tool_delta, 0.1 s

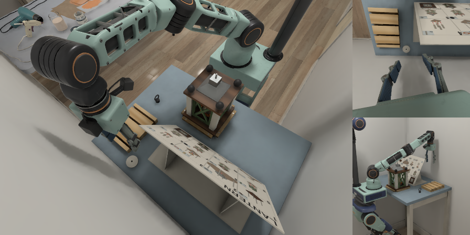R -183 458 170, -3 100 -8, 93 0 -38, 72. Base. Camera 698, -5 88 47, 100 6 0

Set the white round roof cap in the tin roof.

R497487561500499499500 B500500500
